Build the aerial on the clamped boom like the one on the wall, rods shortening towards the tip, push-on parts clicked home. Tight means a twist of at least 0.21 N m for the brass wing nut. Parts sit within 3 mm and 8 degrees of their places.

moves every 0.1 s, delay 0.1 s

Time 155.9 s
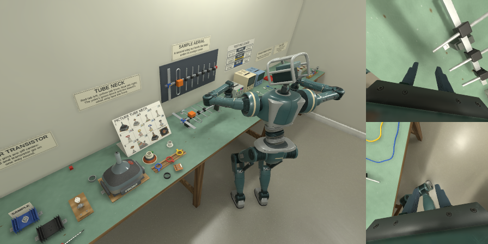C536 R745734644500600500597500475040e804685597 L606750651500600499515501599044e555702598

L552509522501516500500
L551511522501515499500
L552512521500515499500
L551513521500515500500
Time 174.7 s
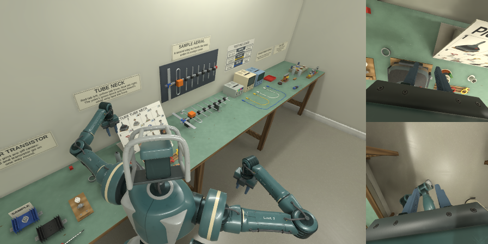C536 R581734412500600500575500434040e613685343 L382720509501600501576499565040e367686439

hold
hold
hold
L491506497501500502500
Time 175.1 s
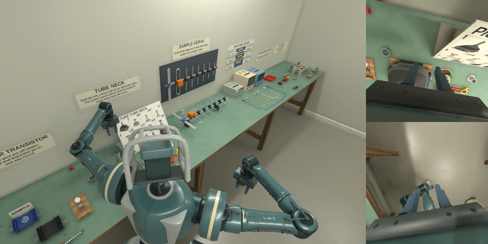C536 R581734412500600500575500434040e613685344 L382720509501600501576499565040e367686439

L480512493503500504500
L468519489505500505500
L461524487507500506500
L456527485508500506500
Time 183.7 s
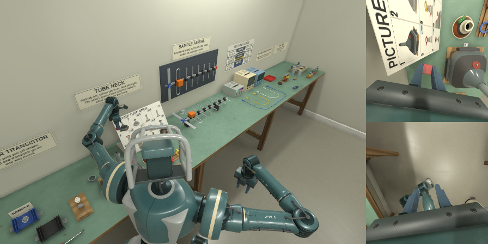C536 R583734413500600500576500434040e615685345 L388718523500600500548500412021e380683451

B519486502
B523483502
B526480502
B528478503
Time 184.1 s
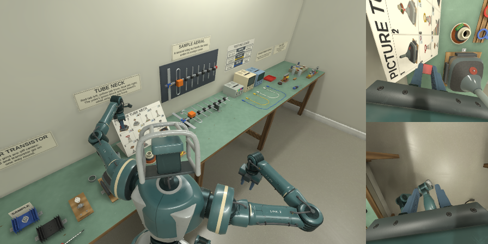C536 R591734419500600500576500435040e623685351 L395718527500600500549500413021e388683456

B532476503
B535474504
B538471504
B540470504
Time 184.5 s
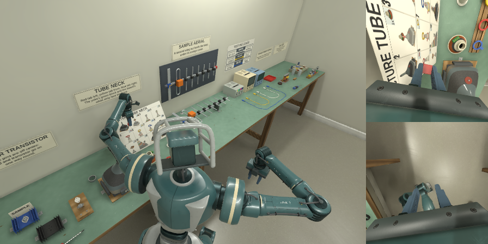C536 R604733429500600500576500436040e637685361 L408718536500600500549500413021e401683464

B543468504
B544467504
B546465505
B549463505
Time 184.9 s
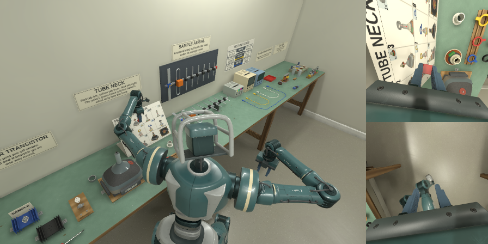C536 R621734443500600500577500437040e655685375 L424718547499600500550500414021e417683475

B550462505
B552461505
B553460505
B554459505
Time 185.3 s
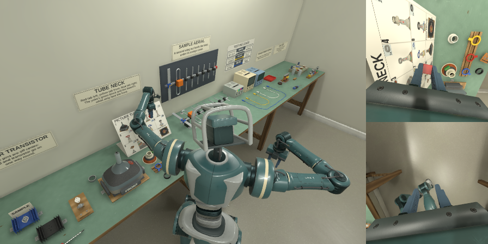C536 R642734460500600500578500438040e676685392 L443718560499600500552500414021e438683488

B554459506
B554459506
B555459506
B555459505
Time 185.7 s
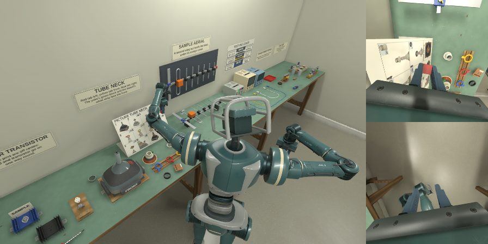C536 R664734478500600500579500439040e699685411 L463718575499600500553500415021e459683503

B555459505
B554459505
B554459506
L501500501 B552460506
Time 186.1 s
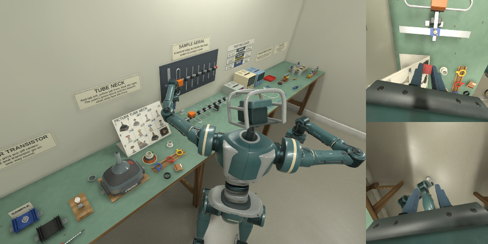C536 R689734499500600500580500440040e728685436 L486718593499600500555500416021e486683523

B551462505
B550462505
B548464505
B547465505
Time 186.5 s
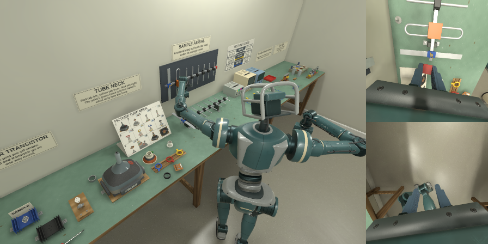C536 R709734517500600500581500442040e749685454 L505718608499600500556500417021e506683538

B545466504
B542468504
B539470504
B537472504
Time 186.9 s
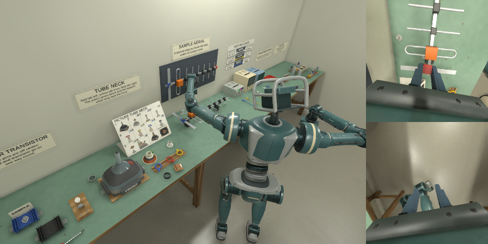C536 R724734531500600500582500442040e763685466 L520718620499600500557500418021e519683548

B534474503
B532476503
B529479503
B525481503
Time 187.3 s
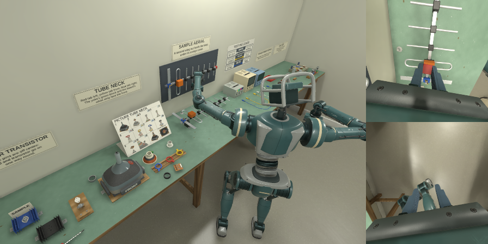C536 R738734544500600500582500443040e777685479 L532718630499600500558500418021e532683558

B521484502
B518486502
B515489501
B512491501
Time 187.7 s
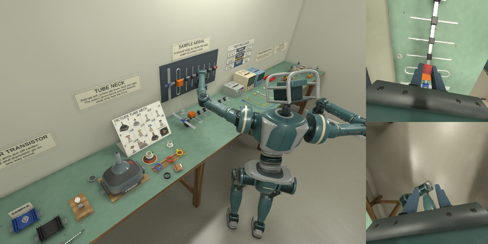C536 R746734552500600500583500444040e786685488 L540718637499600500558500419021e541683565

B508494501
B505496501
hold
B503498500
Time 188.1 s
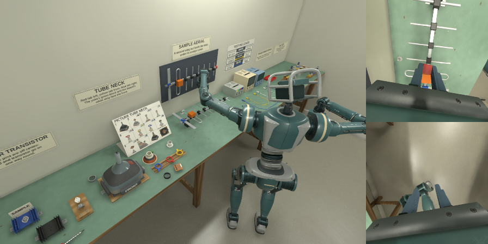C536 R750734555500600500583500444040e790685491 L543718640499600500558500419021e544683568

B506495500
B510492501
B514489502
B518487502
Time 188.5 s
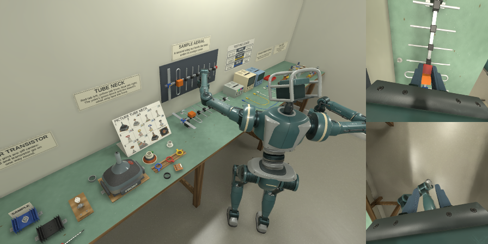C536 R753734558500600500583500444040e793685495 L546718642499600500559500419021e547683571

B521485502
B524482502
B527479503
B530477503
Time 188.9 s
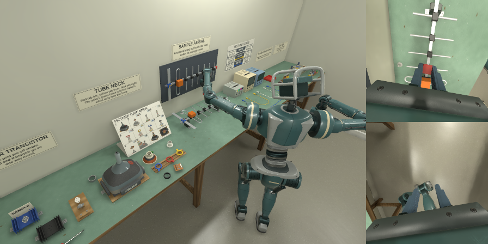C536 R761734566500600500583500445040e802685503 L554718649500600500559500419021e556683578

B533475504
B536473504
B539471504
B541469504
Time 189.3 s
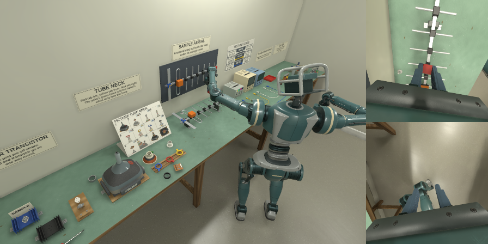C536 R773733579500600500584500446040e816685517 L565718659500600500560500420021e569683589

B543467505
B546465505
B549464505
B550463505
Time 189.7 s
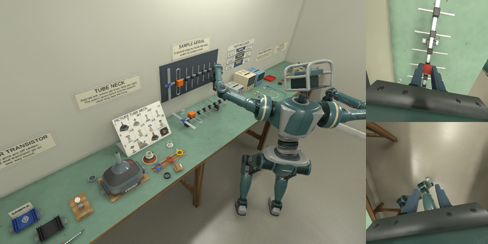C536 R788733593500600500585500447040e829685530 L579718671500600500561500421021e582683599

B551462506
B552461506
B553460506
B554459506
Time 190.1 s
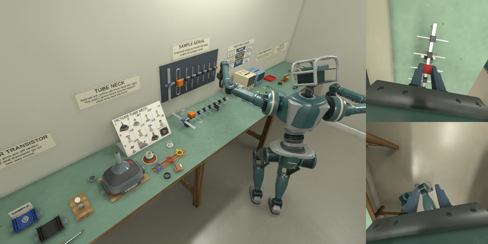C536 R808733615500600500586500448040e854685556 L598718689500600500562500422021e605683620

B554459506
B555459506
B556458506
B555459506
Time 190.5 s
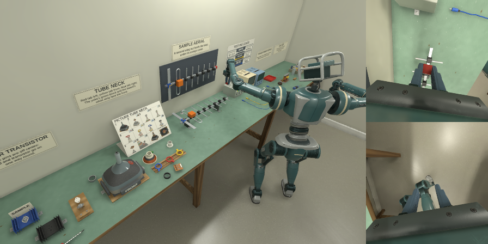C536 R826733634500600500586500450040e869685572 L614718705500600500564500423021e619683633

B554459506
B554460505
B553460505
B552461505
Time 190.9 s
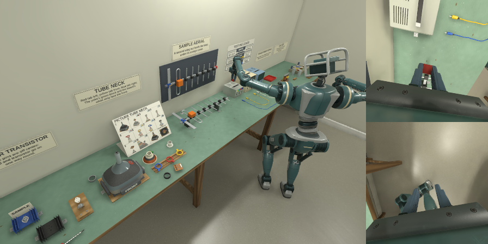C536 R845734655500600500587500451040e890685595 L632718723499600500565500424021e639683651

B551461506
B550463506
B548464505
B546466505
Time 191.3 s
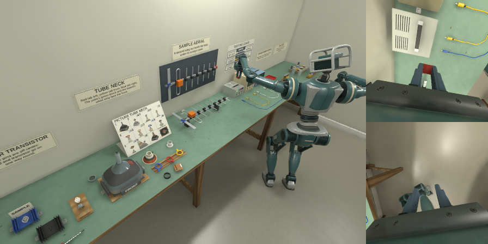C536 R862734676500600500588500453040e908685616 L649718740499600500566500425021e656683668

B543467505
B541469505
B538471504
B536473503
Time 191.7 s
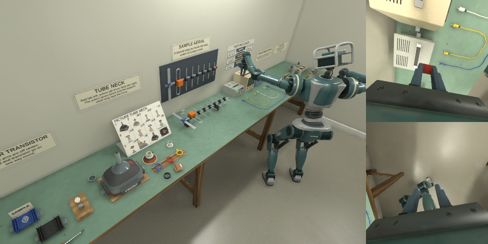C536 R877734694500600500589500454040e924685634 L663718755499600500567500426021e671683683

B533476503
B530478503
B526480503
B523482503
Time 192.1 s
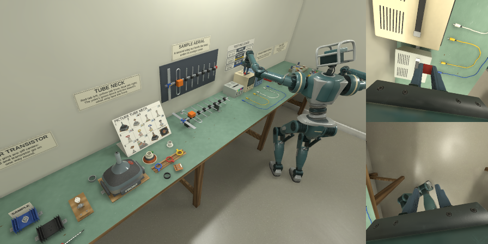C536 R888734708500600500589500455040e935685649 L673718767499600500568500426021e682683695

B520485502
B517488502
B513490501
B509493501
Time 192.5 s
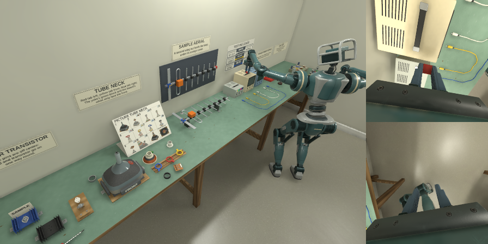C536 R896734717500600500589500455040e944685659 L680718774499600500568500427021e690683703

B505496501
hold
hold
hold
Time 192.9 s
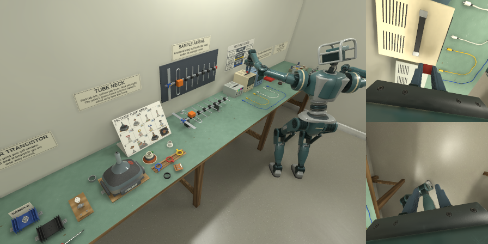C536 R897734719500600500590500455040e945685660 L682718776499600500568500427021e691683704

hold
L499501499
L493504492498500502500
L486508483495500505500
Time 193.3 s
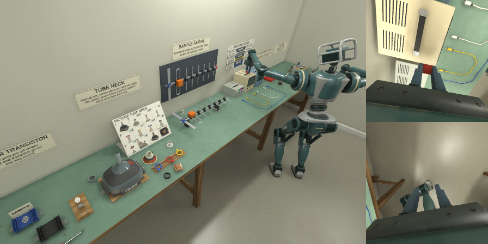C536 R897734719500600500590500455040e945685660 L681719775499600500568500427021e691683704

L477514473492500508500
L470518465491500510500
L466520461490500511500
L464521458489501512500
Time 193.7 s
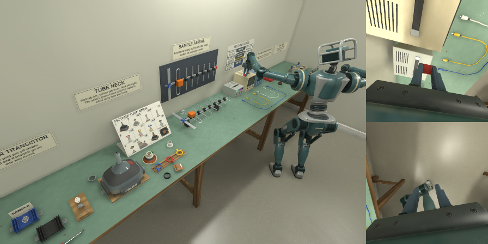C536 R897734719500600500590500455040e945685660 L671724763487599489568501427021e687684698

L464521458488501512500
L464520458488500513500
L464520459488500512500
L464520459489500512500
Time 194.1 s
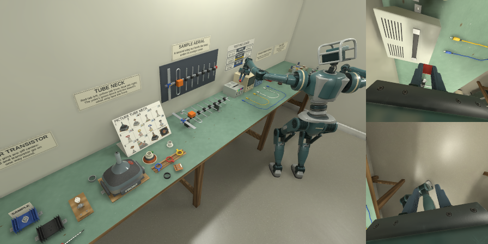C536 R897734719500600500590500455040e945685660 L656733746470591473568500426021e682687688

L464520458489500512500
L465519458489500513500
L465519458489500513500
L464519459489501513500
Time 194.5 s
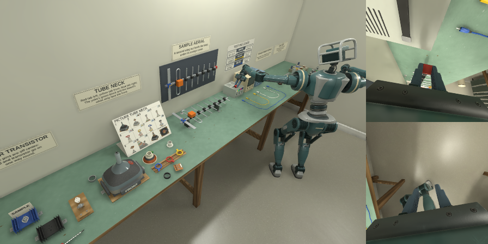C536 R897734719500600500590500455040e945685660 L641741728455579459568500426021e679688679

L464519458488501512500
L466520460489500512500
L473524468492500510500
L480528477494500507500
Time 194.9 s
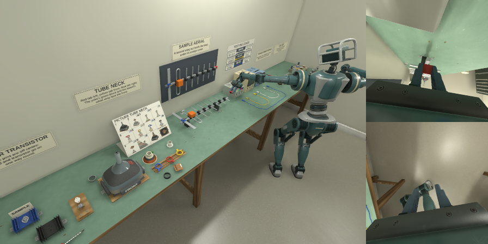C536 R897734719500600500590500455040e945685660 L625751709441561447567500426021e678689672

L490526489
L497521496499500501500
L500512500
hold
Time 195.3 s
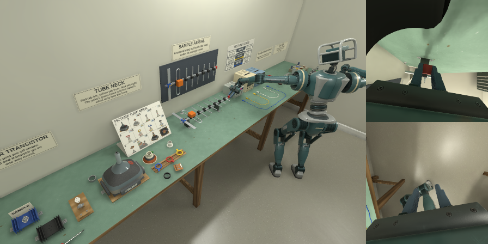C536 R897734719500600500590500455040e945685660 L623759706439557445567500426021e678691675

hold
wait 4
L500500499
L499499497
L498499496
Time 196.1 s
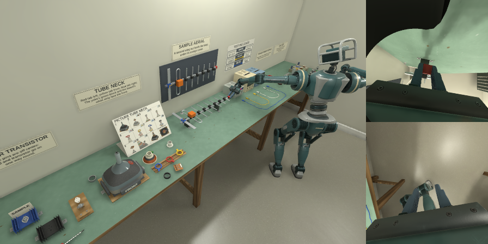C536 R897734719500600500590500455040e945685660 L623759706439558445567500426021e678691675

L497500496
L496500496
L495500496
L496500496
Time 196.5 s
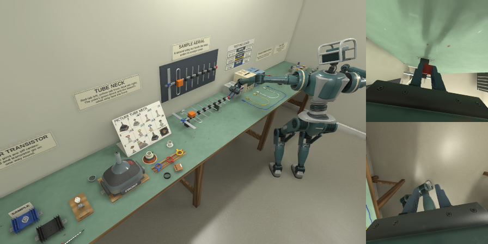C536 R897734719500600500590500455040e945685660 L622759705439558445567500426021e678691674

L496500496
L496500496
L494500495
L494499494
